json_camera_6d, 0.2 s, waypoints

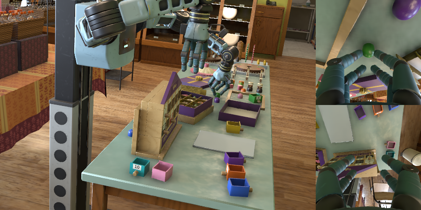R 109 -121 1232, -9 94 32, -34 27 -90, 54, tips 19 -35 131, 19 35 131, -19 35 131, -19 -35 131. L 300 -72 2041, -21 78 59, -92 4 -38, 20, tips 19 18 131, 19 -18 131, -19 -12 129, -19 13 129. Base. Camera 582, 9 -94 -32
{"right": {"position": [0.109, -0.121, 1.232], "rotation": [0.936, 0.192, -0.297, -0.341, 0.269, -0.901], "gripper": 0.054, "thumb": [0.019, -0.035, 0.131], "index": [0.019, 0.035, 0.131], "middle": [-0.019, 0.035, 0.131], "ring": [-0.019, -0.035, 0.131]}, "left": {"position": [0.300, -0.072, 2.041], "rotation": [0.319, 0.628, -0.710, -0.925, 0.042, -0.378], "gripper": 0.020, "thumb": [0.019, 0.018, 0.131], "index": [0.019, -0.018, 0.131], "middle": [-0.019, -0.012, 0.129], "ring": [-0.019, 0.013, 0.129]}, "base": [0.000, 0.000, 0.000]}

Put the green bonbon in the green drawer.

{"right": {"position": [0.109, -0.121, 1.231], "rotation": [0.935, 0.192, -0.297, -0.341, 0.269, -0.901], "gripper": 0.054, "thumb": [0.019, -0.035, 0.131], "index": [0.019, 0.035, 0.131], "middle": [-0.019, 0.035, 0.131], "ring": [-0.019, -0.035, 0.131]}, "left": {"position": [0.300, -0.074, 2.041], "rotation": [0.319, 0.628, -0.710, -0.925, 0.041, -0.378], "gripper": 0.005, "thumb": [0.019, 0.014, 0.130], "index": [0.019, -0.011, 0.129], "middle": [-0.019, -0.012, 0.129], "ring": [-0.019, 0.013, 0.129]}, "base": [0.000, 0.000, 0.000]}
